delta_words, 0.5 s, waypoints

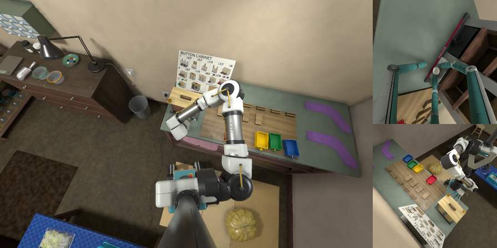R 17 999 418, 20 76 61, 23 -64 73, 40, tips 0 -31 199, 21 12 199, -21 12 199. Base. Camera 1030, 0 94 35, 100 0 0

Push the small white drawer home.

R right 3 up 1 away 8 tipnear 1 open 1t500499500i500501501m500501500 B500500500
